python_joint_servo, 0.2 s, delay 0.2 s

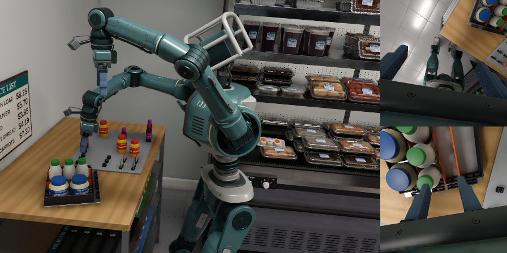R joints 99 40 -103 94 -93 75 -124, 535 -190 178, 19 1 -98, -3 -100 -1, 43. L joints 145 11 -127 56 -35 105 -146, 481 124 520, 0 0 -100, 0 -100 0, 110. Torso joints 474. Base. Camera 573 1338 850, -29 -89 -35, -96 28 7
right.servo_j([1.723, 0.702, -1.804, 1.638, -1.620, 1.308, -2.168])
right.gripper.move(0.043)
left.servo_j([2.525, 0.192, -2.223, 0.969, -0.612, 1.840, -2.553])
left.gripper.move(0.110)
torso.move(0.474)
base.move(0.000, 0.000, 0.000)

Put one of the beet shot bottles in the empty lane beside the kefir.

right.servo_j([1.733, 0.922, -1.843, 1.658, -1.627, 1.283, -2.278])
left.servo_j([2.525, 0.194, -2.224, 0.976, -0.612, 1.835, -2.551])
torso.move(0.475)
